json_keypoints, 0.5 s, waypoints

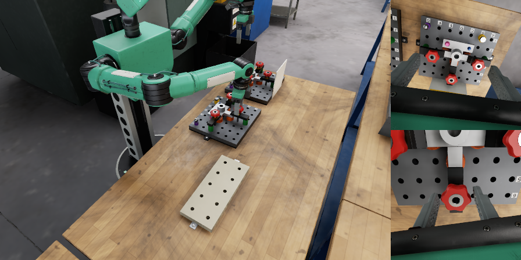R 594 126 106, 0 0 -100, -30 95 0, 55. L 386 453 285, 0 -1 -100, -18 98 0, 110. Base. Camera 1070 -683 824, -50 54 -67, 75 66 -4
{"right": {"points": [593.6, 126.3, 226.4, 604.8, 90.5, 106.5, 582.2, 161.7, 106.3]}, "left": {"points": [386.6, 454.0, 405.4, 374.6, 517.3, 285.0, 397.9, 389.4, 285.7]}, "base": [0.0, 0.0, 0.000]}

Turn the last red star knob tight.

{"right": {"points": [593.7, 126.5, 226.3, 600.5, 100.2, 106.4, 586.2, 152.1, 106.3]}, "left": {"points": [386.8, 453.9, 405.3, 374.8, 517.2, 285.0, 398.1, 389.3, 285.6]}, "base": [0.1, -0.2, 0.000]}
